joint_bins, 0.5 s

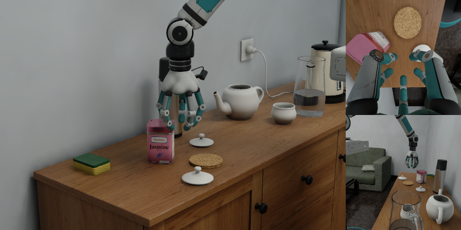R joints -40 49 90 0 41 -85, 517 376 146, 1 0 -100, -57 82 -1, 53, tips 0 -35 147, 33 -11 147, 20 28 147, -20 28 147, -33 -11 147. Torso joints 807. Camera -480 1523 621, 64 -72 -29, -75 -66 -1

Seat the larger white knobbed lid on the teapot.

106 136 151 131 98 147 37 128 137 123 116 132 122 121 118 122 135 118 122 140 132 122 128
